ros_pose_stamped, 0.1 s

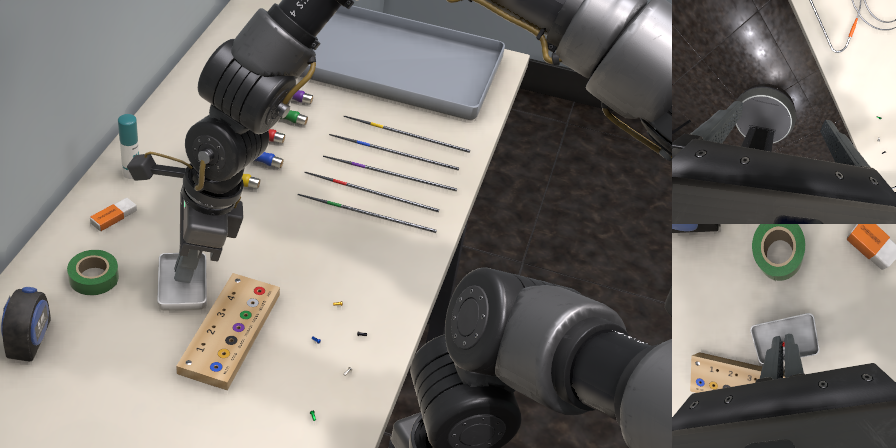R 504 -577 830, 24 -9 -97, -34 -94 0, 5. L 452 -71 936, 0 0 -100, 0 -100 0, 110. Camera 803 334 1788, -36 -64 -67, -90 43 6
right_pose: {position: {x: 0.5036, y: -0.5765, z: 0.8304}, orientation: {x: 0.976, y: -0.173, z: 0.128, w: 0.022}}
right_gripper: {position: 0.0048}
left_pose: {position: {x: 0.4516, y: -0.0712, z: 0.9363}, orientation: {x: -1.000, y: 0.000, z: 0.000, w: 0.000}}
left_gripper: {position: 0.1100}

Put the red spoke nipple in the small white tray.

right_pose: {position: {x: 0.5043, y: -0.5765, z: 0.8221}, orientation: {x: 0.976, y: -0.174, z: 0.129, w: 0.022}}
right_gripper: {position: 0.0000}
left_pose: {position: {x: 0.4517, y: -0.0714, z: 0.9362}, orientation: {x: -1.000, y: 0.000, z: 0.000, w: 0.000}}
